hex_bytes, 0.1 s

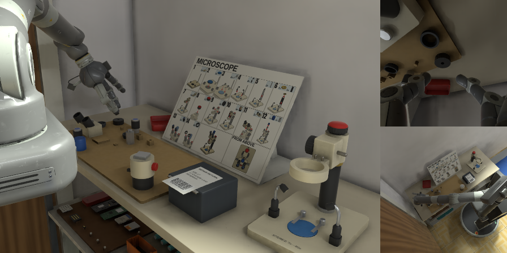R -268 397 1331, 50 87 6, -10 -1 99, 49, tips 0 -37 176, 30 125 157, 0 35 178, -30 125 157. Base. Camera 473, 0 34 94, 100 -1 0

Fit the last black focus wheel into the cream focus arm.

8237F4850800800800ACA800800800800800800800800800800800800800800800
